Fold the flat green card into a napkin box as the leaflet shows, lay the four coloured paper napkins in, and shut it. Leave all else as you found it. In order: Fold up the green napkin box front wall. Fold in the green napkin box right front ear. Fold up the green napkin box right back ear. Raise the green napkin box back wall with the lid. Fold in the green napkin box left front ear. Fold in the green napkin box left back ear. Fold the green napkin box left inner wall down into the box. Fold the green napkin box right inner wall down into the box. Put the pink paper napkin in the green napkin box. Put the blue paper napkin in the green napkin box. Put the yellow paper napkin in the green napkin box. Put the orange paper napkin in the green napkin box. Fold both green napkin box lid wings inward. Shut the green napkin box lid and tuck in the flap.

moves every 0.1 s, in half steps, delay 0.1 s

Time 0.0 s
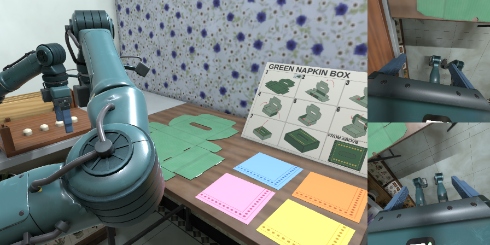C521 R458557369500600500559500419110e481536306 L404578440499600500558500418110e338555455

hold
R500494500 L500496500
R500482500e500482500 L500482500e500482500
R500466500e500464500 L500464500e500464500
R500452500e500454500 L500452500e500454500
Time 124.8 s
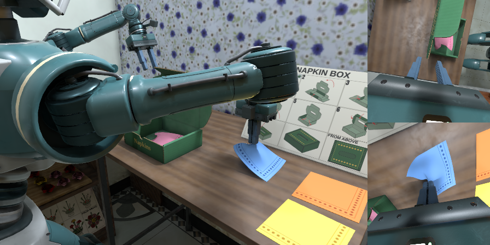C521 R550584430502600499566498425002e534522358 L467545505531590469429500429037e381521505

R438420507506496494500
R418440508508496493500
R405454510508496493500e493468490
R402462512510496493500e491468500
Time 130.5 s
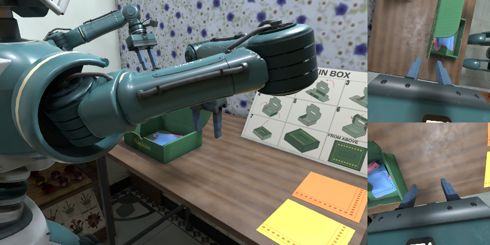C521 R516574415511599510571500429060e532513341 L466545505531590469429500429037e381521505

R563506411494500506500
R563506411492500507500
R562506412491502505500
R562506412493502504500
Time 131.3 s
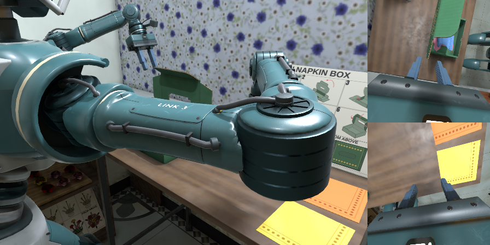C521 R543576378503600502570499428060e522529306 L467545505531590469429500429037e381521505

R544532438
R525548466496500502500
R509552488
R502532499
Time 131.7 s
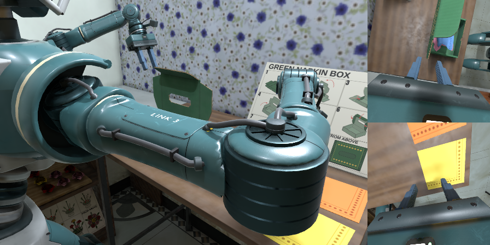C521 R551584367501600499569499428060e518533300 L466545505531590469429500429037e381521505

hold
hold
hold
R502524504
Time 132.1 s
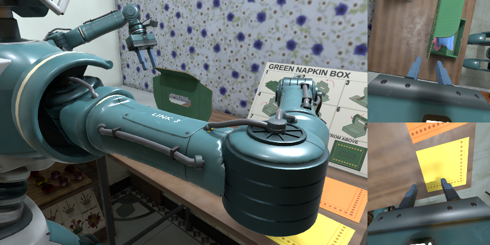C521 R551587367501600499569498428060e518533300 L466545505531590469429500429037e381521505

R505548504
R505560504
R502556504
R501550502
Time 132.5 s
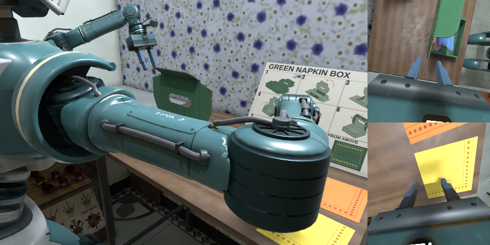C521 R552597368501600498569498428060e519533301 L467545505531590469429500429037e381521505

R501540502502500499492
R500524500
R500506500500502500484
R502502499
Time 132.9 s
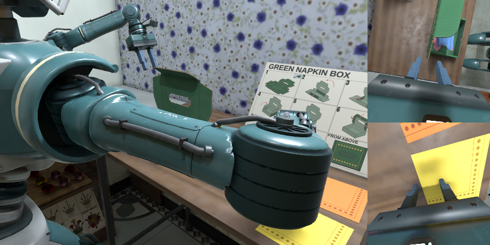C521 R552603368501600499569499428048e520534302 L466545505531590469429500429037e381521505

R500502500500500500491
hold
R500502500500500500490
R500502500500502500500
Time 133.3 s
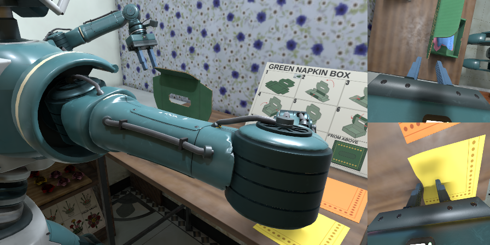C521 R552603368501600499569498427030e520534302 L466545505531590469429500429037e381521505

R498502501500502500490
hold
R498502501500500500492
hold
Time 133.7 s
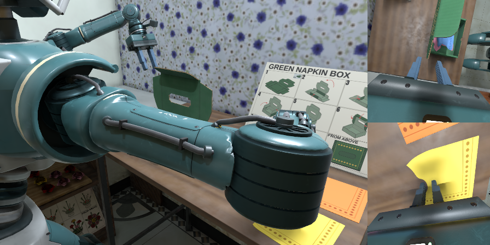C521 R552603368502600499568498426016e520534302 L466545505531590469429500429037e381521505

R500504500501500502495
hold
R500504500500502500500
hold
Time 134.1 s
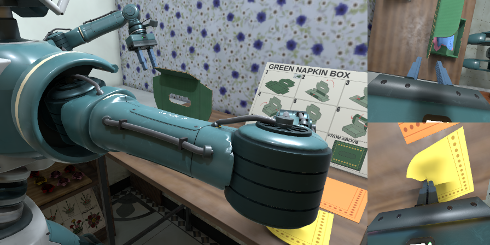C521 R552603368502600499568498426002e520534302 L466545505531590469429500429037e381521505

hold
hold
R500472500
R500440500
R500412500
